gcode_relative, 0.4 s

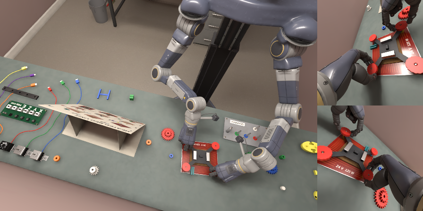R 496 -50 47, 0 0 -100, 99 12 0, 34, tips 14 21 124, 25 69 125, 6 71 125, -10 41 57, -22 41 52. L 585 122 46, 0 0 -100, -58 81 0, 34, tips 16 -22 124, 24 -71 126, 6 -71 125, -10 -41 58, -21 -40 53. Base. Camera 789 -143 921, -45 -12 -88, -32 95 3

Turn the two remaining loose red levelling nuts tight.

T1 G91 G1 X0.0 Y0.0 Z0.0 A0.1 B0.0 C-3.8 S19.2
T1 M100 (thumb) 1.3 0.1 0.1
T1 M100 (ring) 0.0 0.8 -1.0
T1 M100 (little) -0.4 0.8 -1.3
T2 G91 G1 X0.4 Y-1.0 Z0.3 A-0.1 B-0.1 C-3.7 S19.0
T2 M100 (thumb) -1.0 -0.5 -0.3
T2 M100 (ring) -0.3 -0.7 -0.9
T2 M100 (little) -0.4 -0.9 -0.8
